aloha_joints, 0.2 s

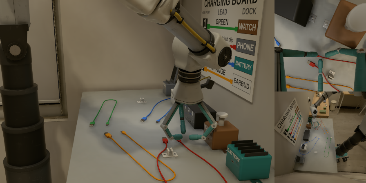R joints 41 75 -72 90 -95 54 -55, 425 -399 0, 8 16 -98, -38 -91 -17, 23, tips 0 -15 167, 16 15 166, -13 8 167. Torso joints 447. Base. Camera -10 -1019 362, 40 88 -27, 91 -42 0
[0.714, 1.302, -1.259, 1.579, -1.660, 0.934, -0.954, 0.13, 0.000, -0.015, 0.167, 0.016, 0.015, 0.166, -0.013, 0.008, 0.167, 0.447, 0.000, 0.000, 0.000]

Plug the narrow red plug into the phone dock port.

[0.736, 1.328, -1.244, 1.609, -1.643, 0.978, -0.956, 0.12, 0.000, -0.015, 0.168, 0.017, 0.012, 0.167, -0.013, 0.008, 0.167, 0.447, 0.000, 0.000, 0.000]
